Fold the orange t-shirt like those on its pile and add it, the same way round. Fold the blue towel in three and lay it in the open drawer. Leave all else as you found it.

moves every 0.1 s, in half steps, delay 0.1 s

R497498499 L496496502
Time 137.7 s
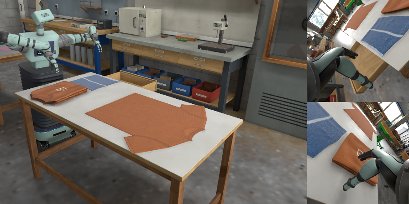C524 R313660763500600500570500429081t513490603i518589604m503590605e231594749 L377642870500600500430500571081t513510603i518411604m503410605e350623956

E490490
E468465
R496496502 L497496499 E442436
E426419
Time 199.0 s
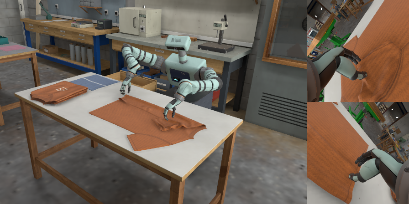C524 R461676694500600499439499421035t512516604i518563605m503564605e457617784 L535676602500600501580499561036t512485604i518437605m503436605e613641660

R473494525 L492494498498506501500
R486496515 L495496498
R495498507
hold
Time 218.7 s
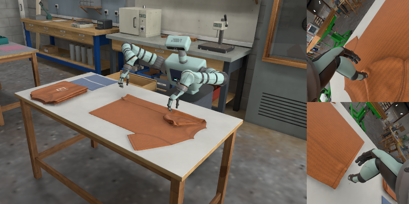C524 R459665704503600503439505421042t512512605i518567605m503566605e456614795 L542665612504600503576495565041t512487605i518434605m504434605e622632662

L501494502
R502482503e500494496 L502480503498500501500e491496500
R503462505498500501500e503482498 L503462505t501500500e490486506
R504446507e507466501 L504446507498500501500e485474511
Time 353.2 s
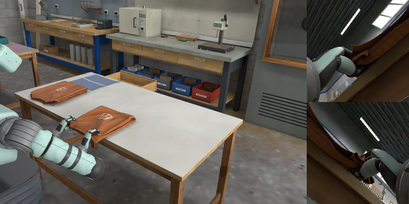C524 R435688567558520579512402516004t513533602i517549604m504549604e449673475 L394688600558520579488598484003t515465601i519450604m504449604e301674584

Rt504531483i499478489m500489494 L499496498t502473485i497523489m500512495
Ri499479490 Lt502474486i498522490m500511495
Rt504529484m501489495 Lt503473485i498524489m501512495
Rt504529483i498479489 Lt503472483i498524488
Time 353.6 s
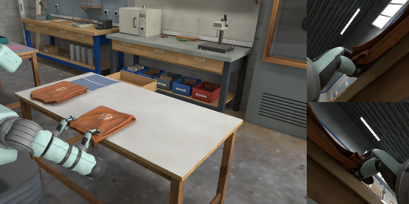C524 R435688567558521579512402517002t513533602i518548604m503548604e449673475 L394688600558520579488598484002t515465602i518450605m503450605e301674584

Rt504530483i498478489m501489495 Lt503471483i498525487m501513494
Rt504530482m500488494
hold
Rt504531482i498477488 Lt503470482i498525487
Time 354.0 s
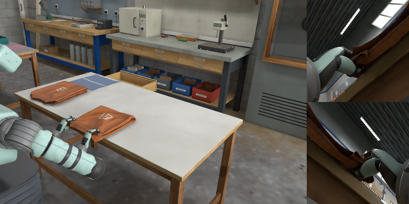C524 R435688567558521579512402517002t514533603i519548605m505548604e449673475 L394688600558520579488598484002t515465602i518450605m503450605e301674584

hold
Rm498488494
hold
Li499526487
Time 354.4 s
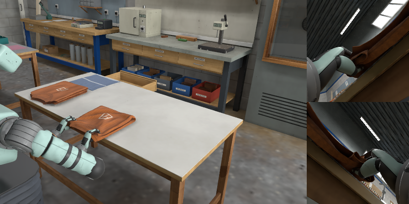C524 R435688567558521579512402517002t513533603i517548605m505548604e449673475 L394688600558520579488598484002t514465602i517450605m502451605e301674584

Rm500487494
Ri499476487 L498496497
Rt505532481 Lm502513494
hold
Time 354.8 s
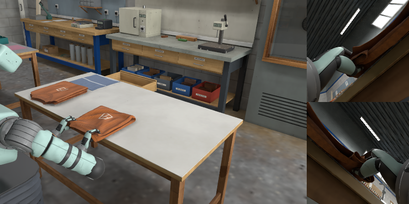C524 R435688567558521579512402517002t514533603i517548605m505547605e449673475 L394688599558520579488598484002t514465602i517450606m502451605e301674584

hold
Lm501513493
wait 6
R500492500 L500492500498500501500
R501486502498500501500e506488508 L501488502
R503480505497500502500 L502480503497500502500
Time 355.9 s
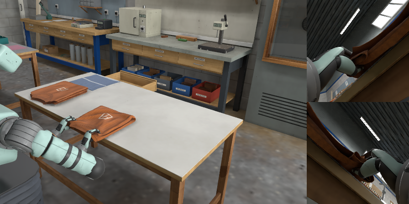C524 R435688567558521579512402517002t514533603i518548605m506547605e449673475 L394688600558521579487598483002t514465602i517450606m502451605e301673585

R505474507497500502500 L505472507495500503500
R506466508495500503500 L506466508495500503500e504476519
R508460509493500505500 L507460510495500503500
R510454510493500505500 L508456512493500505500
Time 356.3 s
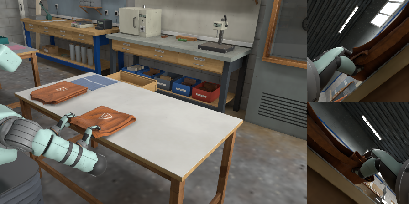C524 R436683569558525578515403520002t514533603i518548605m506547605e452669476 L395683601558525578485597480002t514465602i517450606m502451605e301670587

R508452512495500506500 L508452512492500506500
R509452513495500506500e517468510 L509452513492500506500
R509452513492500506500e518464512 L509452513492500506500
R511452512492500506500e516468509 L511452512492500506500t504469481
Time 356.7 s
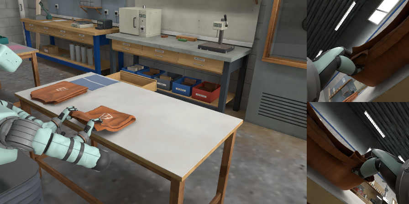C524 R438673572556531577519405525002t514533603i518548605m506547605e456663477 L397673604556532576481595475002t514465603i517450606m502451605e301664591

R509454513492500506500e514472510 L511454512493500505500
R510456515492500506500e512470511 L509456513492500506500
R512454514492500506500e511468509 L510454515491500508500i499526486
R513454515490500510500e511466509 L512454518491500508500
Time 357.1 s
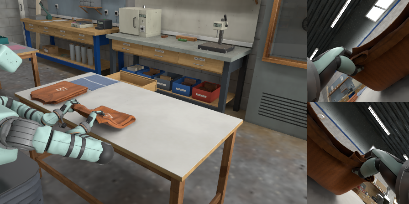C524 R441664575555539574523408531002t514533603i518547605m506547605e459656479 L400664607555539574477592469002t514465603i517450606m502451605e301658595

R514454517488500511500e511466512 L512454518488500508500
R514452520487500509500e510464515 L514450520487500509500
R516450520487500509500e509460516 L516450520487500509500
R516448520487500509500e509458516 L516450520485500510500
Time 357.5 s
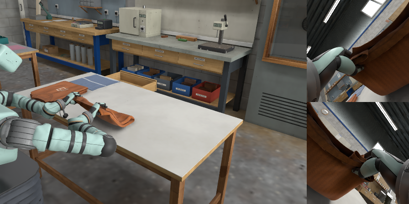C524 R444655580552549570529413539002t514533603i518547605m506547605e461649481 L403655612552549570471587461002t514465603i517450606m502451605e303650598

R516448520486500512500i498477488e507456517 L515448521486500512500e516452513
R515450521486500512500e505456518 L515448521486500512500e517452510
R515448519487500509500 L515448519485500510500e517456508
R515450519487500509500 L514450517487500509500e519458506
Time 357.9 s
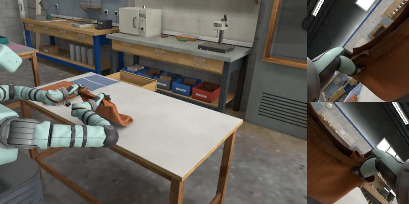C524 R448645585547560564536420548002t514532603i518547605m506547605e463639485 L407645617547560564464580452002t514465603i517450606m502451605e306640601

R512450518488500511500i498477487 L514450517488500508500e518458505
R510452515488500511500 L511452516488500508500
R511452512488500508500t504534480m499487493 L509450513488500508500
R507456510490500507500 L507454510490500507500
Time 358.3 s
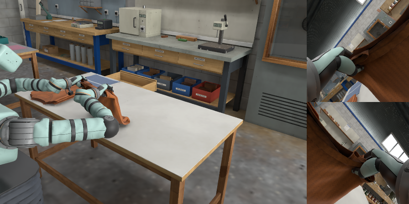C524 R451635589543570558542428556002t514532603i518547605m506547605e463630488 L410635621543569558459572444002t514465603i517450605m502452605e309631602

R506456508493500505500 L505456507493500507500
R503456505493500505500 L503456505495500506500
R502454503495500503500 L502456503495500503500
R503456501495500503500e496468508 L502454503495500503500
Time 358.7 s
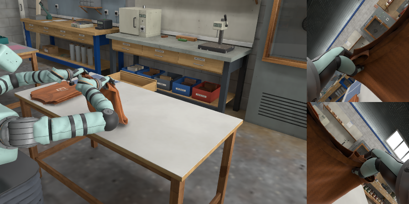C524 R452626591539575553545434560002t513532604i518546605m506546605e462624490 L412627623539575553455566440002t514465603i517450605m502452605e312625602

R501454502495500503500 L501454502495500503500
R501452502495500503500 L501454502495500503500
R501454502495500503500 L501454502497500502500e512470497
R501458502498500504500 L501458502497500502500
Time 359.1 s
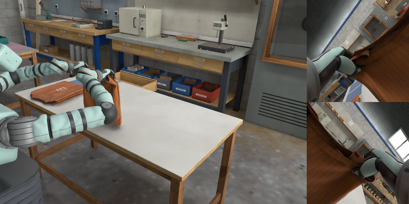C524 R453617592537578550546438563002t513532604i518546605m506546605e461617492 L412617624537578550453562437002t514466603i517451605m502452605e314619601

R503462501498500504500 L501460502497498502500
R501466502 L500466500497500502500
R500472500498500501500 L499470498
R499478498 L499478498498500501500
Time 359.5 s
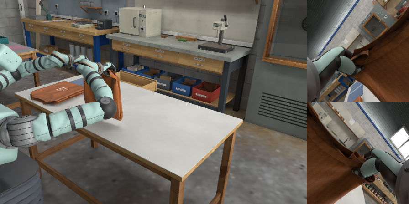C524 R454610593535580548548440564002t513532604i518546605m506546605e460612494 L413610625536580548452560436002t514466603i517451605m502452605e316613601

R499484498 L499484498
hold
hold
R498496497
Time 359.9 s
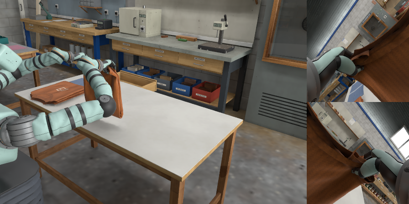C524 R454607593535581548548441565002t513532604i518546605m506546605e460611494 L413607625535581547452559435002t514466603i517451605m502452605e317612600

R498496497498500501500
hold
hold
hold
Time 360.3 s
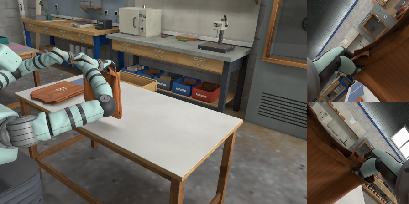C524 R454607593534581547548442565002t513532604i518546605m506546605e460611494 L413607625535581547452559435002t514466603i517451605m502452605e317612600

hold
hold
hold
B501503500
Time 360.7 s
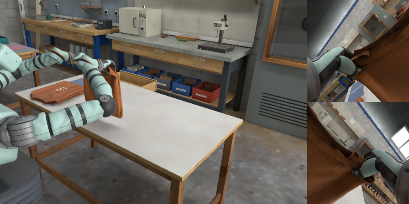C524 R454607593534581547548441565002t513532604i518546605m506546605e460611494 L413607625535581547452559435002t514466603i517451605m502452605e317612600

B503508501
B506515501
R493498505499500498500 L493498505 B510522502
B513529502
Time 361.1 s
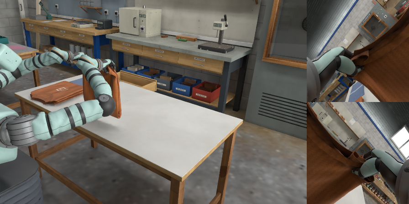C524 R452607595534581548548441565002t513532604i518546605m506546605e457611498 L411606627535581548452559435002t514466603i517451605m502452605e315612604

B515535503
B517541504
B519546504
B521551504
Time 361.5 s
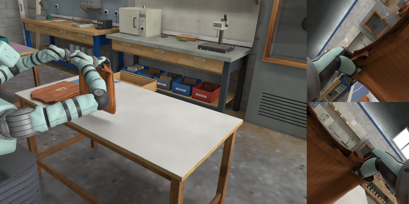C524 R443607612534581548547441566002t513532604i518546605m506546605e449611513 L401607643534581548453559435002t514466603i517451605m502452605e305612618

B523555504
R496496501 B525558505
B526561505
B526563505
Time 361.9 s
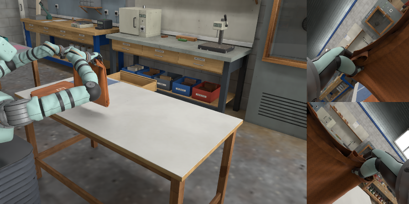C524 R427607635534581548546441566002t513532604i518546605m506546605e435611537 L386607666534581548453559434002t514466603i517451605m502452605e290612639

B527565505
B528565506
B527565506
B526564505
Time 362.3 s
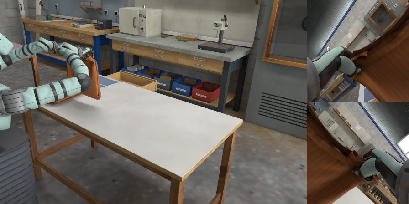C524 R409607663533581549545441567002t514532604i518546605m506546605e418611565 L366607694533581549455559433002t514466603i517451605m502452605e272612665

B526562505
B525559505
B524556505
B522552504
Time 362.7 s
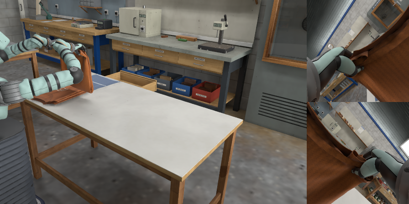C524 R390607690532581549544441568002t514532604i518546605m506546605e401611592 L347607720532581549456559432002t514466603i517451605m502452605e253612690

B520548504
B518543504
B516537503
B514531502
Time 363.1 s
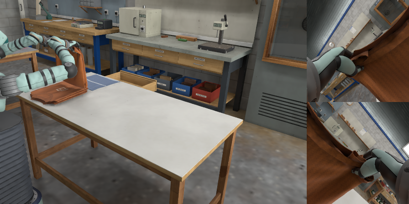C524 R375607711532581549543441569002t514532604i518546605m506546605e388611613 L332607741532581550457559432002t514466603i517451605m502452605e238612709

B511525502
B507518502
B504511501
B502505500
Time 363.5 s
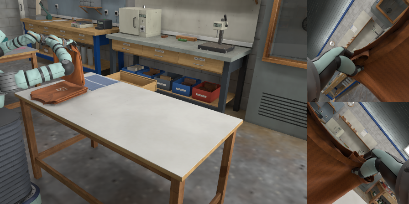C524 R367607722531581549543442569002t514532604i518546605m506546605e381611623 L324607751531581550457559431002t514466603i517451605m502452605e231611719

hold
hold
hold
hold
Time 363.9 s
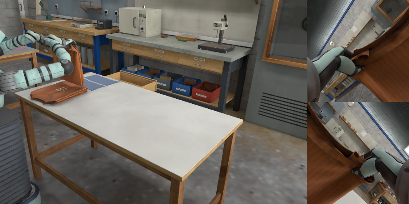C524 R367607723531581550543441569002t514532604i518546605m506546605e380611625 L324607752531581550457559432002t514466603i517451605m502452605e230612720

hold
hold
hold
hold
